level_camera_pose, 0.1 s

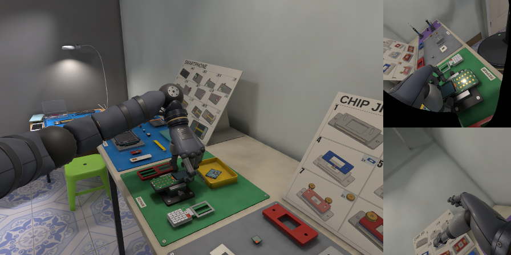R 229 122 -6, 25 -9 96, 87 -41 -27, 96, tips 15 -12 123, 21 106 124, 4 106 125, -13 107 122, -28 104 102. L -24 370 552, -4 100 -4, -52 2 86, 30, tips 16 -15 108, 16 -75 108, 6 -44 65, -10 -41 58, -22 -41 52. Camera 406, 0 38 93, 100 -1 0
R557531248525491596587459473096t500500500i500500500m500500500r500500500l500500500 L494593388496600496448502586030t500500500i500500500m500500500r500500500l500500500

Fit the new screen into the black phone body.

L494593388496600496448502586029t500498499i500499499m500500506r500500505l500501503
